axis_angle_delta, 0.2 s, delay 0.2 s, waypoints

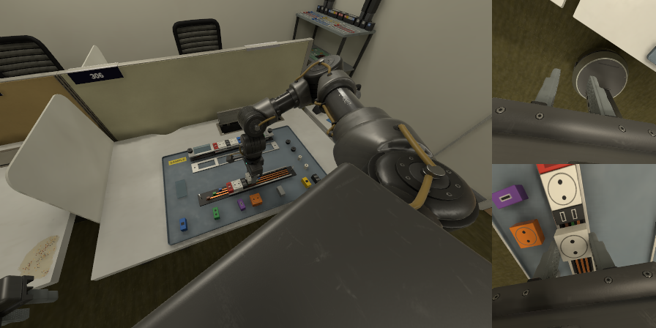R 416 -296 76, -1 0 -100, 96 -28 -1, 44. L 360 350 207, 0 0 -100, 0 -100 0, 42. Base. Head -36 53. Camera 111 -43 687, 49 -36 -80, -59 -81 0

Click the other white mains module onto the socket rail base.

right position: 0.0 0.0 0.0; rotation: 0.44 -0.89 -0.13 0.2; gripper: 3.4
left position: 0.0 0.0 0.0; rotation: 0.77 0.38 -0.51 0.1
base: 0.0 0.0 0.0
